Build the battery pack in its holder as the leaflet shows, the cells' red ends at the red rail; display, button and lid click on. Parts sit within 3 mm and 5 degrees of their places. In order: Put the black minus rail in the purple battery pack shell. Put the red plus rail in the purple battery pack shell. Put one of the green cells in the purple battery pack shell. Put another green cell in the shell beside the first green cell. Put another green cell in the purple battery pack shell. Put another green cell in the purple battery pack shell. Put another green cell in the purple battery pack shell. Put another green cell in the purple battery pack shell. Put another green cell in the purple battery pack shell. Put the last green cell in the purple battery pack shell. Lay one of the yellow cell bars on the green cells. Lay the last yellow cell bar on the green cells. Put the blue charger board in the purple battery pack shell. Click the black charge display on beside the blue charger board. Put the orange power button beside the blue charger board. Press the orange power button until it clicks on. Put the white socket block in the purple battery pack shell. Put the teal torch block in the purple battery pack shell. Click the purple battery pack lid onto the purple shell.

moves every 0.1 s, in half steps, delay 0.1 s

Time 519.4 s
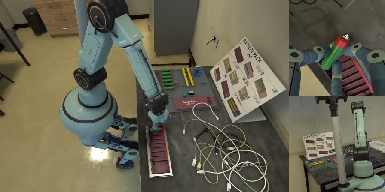C550 R504699370508597524547517414023t500479646i516509646m483509646e462569393

R484534451507558514500
R490532471506536508500
R495522484502516503500
R498510494
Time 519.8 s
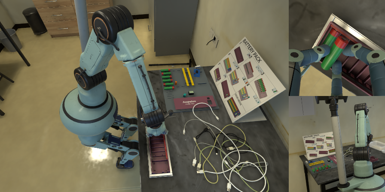C550 R501706360508596527510526404023t500479646i516509646m483510646e467574382

hold
R500500500498500501500
hold
hold
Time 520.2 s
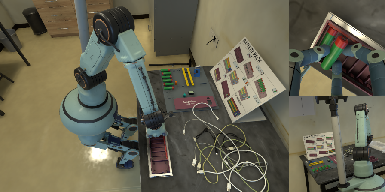C550 R501706360508596526510525404023t500479646i516509646m483509646e467574382

R499510503
R499518503
R497516502502500499500
R496508501500500500500
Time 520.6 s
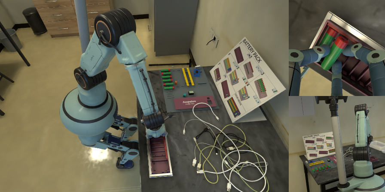C550 R501709360508596526510526404023t500479646i516509646m483510646e468575382

R497510499499500510500
R502514499499500520500
R504512499498500516500m500496499
hold
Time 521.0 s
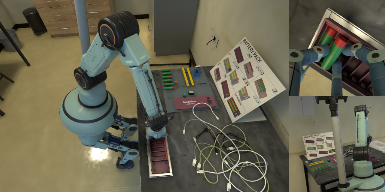C550 R501711360499597526508526404023t500479646i516509646m484509645e471577381

hold
R498502501t500504499i499498499m499497500
R498502501501500502500t500501500i500499500m500499500
Rt500499500i501501500m499501500
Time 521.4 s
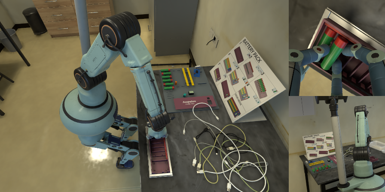C550 R501711360499597525507525404023t500478646i516509646m484509645e471578381

Rt500498500i502501500m497501500
hold
R500500500
Rm496501501
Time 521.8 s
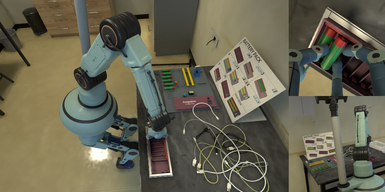C550 R501711360498597526507526404023t500477646i516509645m485509645e472578380

R500498500t500499500i503500500
R500494500m495501501
R500484500i503501501
R501472502t500501500m495501501
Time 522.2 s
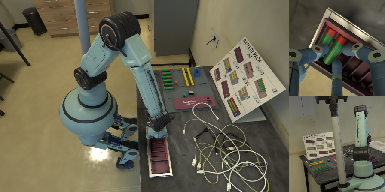C550 R501710360498597526507526404027t500476646i518509645m482510645e471578381

R503450512i502502501m498501501
R507434529497500499500t500500501m499501501
R516442557494500499500t500499500
R525462584493500500500t500499500i501501500m500501500
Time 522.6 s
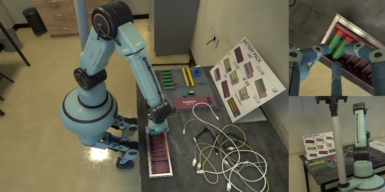C550 R502699365499597524507524403031t500476647i520511646m479511646e466572387

R533482608491500501500m500501500
R537494622490500499500
R536500627489500498500
R536500627489500498500
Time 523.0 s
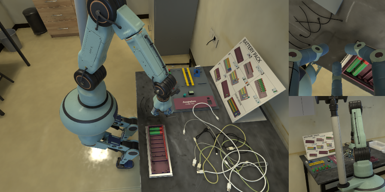C550 R510696392499599515507515401032t500476646i521512646m479512646e460566403

R538502626490500499500
R539508628492500498500
R538524631492500498500
R539538628492500498500
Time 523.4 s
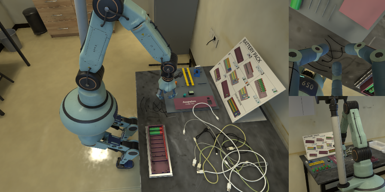C550 R517697416499600508508508401032t500476646i521512646m479512646e461567410

R534554614492500498500
R528560597492500498500
R519548569
R512532540499500498500
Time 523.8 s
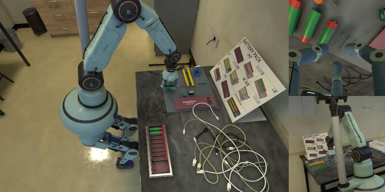C550 R523708439499600500508500400032t500476646i521512646m479512646e473574420

R505514516
hold
hold
hold
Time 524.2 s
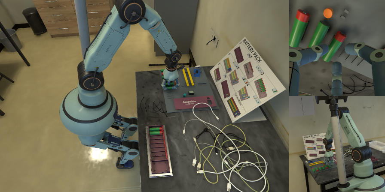C550 R524711442500600500508500400032t500476646i521512646m479512646e477577424

R500516500
R500528500
R500526500
R500518500
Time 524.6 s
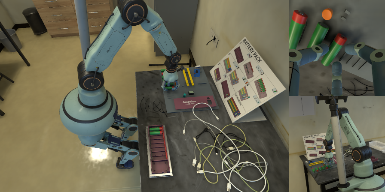C550 R524714442500600500508500400032t500476646i521512646m479512646e479579424

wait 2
Rt500498501
Rm499501501
Ri496498501m503499501
R498504501i496498500
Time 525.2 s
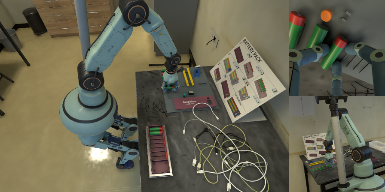C550 R524716442500600500508500400031t500477646i521512646m479511646e480580425

R499504503i496498500m504498500
Rt500502499i497498498m503498498
R499504503t500505499i495497497m506497497
Rt500504499m505497497
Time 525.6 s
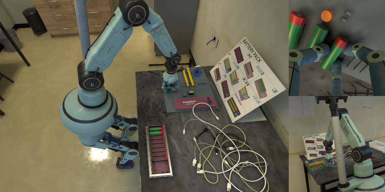C550 R524716442500600500508500400025t500478646i517510646m483510647e480580425

R498498501t500504499i496497498m504497498
R500488500
R500472500i498496499m502496499
R497448492t500505498
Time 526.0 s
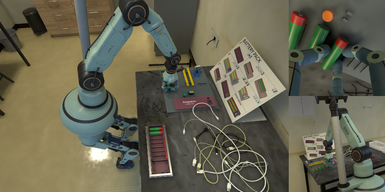C550 R524715443500600500508500400021t500479646i514510645m485510645e480580425

R495430477502500499500
R487434448504500499500
R480450422506500498500
R473474398509500499500
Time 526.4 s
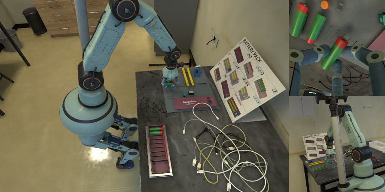C550 R523702437501600502508502400021t500479646i514510645m485509645e470572419

R469492384511500498500
R469500377509500496500
R468500375508498497500
R466500376509498499500
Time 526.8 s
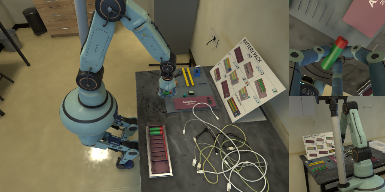C550 R517699413503599510508510401021t500479646i514510645m485509645e462567410

R468500375511500498500t500506498i499496499m500496499
R468502375509500496500
R468502375508500497500
R467504373509500499500
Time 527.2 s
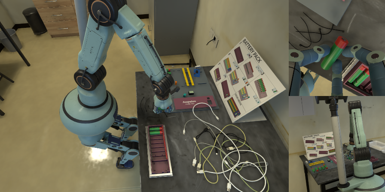C550 R510699387506598518509518402021t500479646i514509645m485509645e461567400

R469510381509498499500
R474524399506498498500
R480536422504500499500i500496499
R488534453502500499500
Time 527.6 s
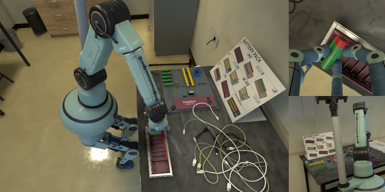C550 R503702360508596526510525404021t500479646i514509645m485509645e466573383

R495524477
R497512492500500500500
hold
hold
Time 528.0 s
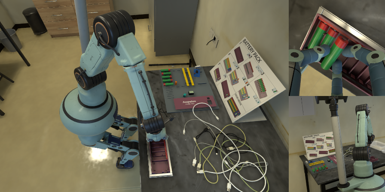C550 R502706355509596527510526404021t500479646i514509645m485509645e467576379

hold
R500508500
R498518501
R496516501
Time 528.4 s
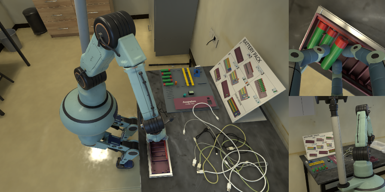C550 R502708355508596527510526404021t500479646i514509645m485509645e468576379

R494508499499500503500
R497510499498500511500
R503514501499500520500
R503510501498500516500i500496499m499497500
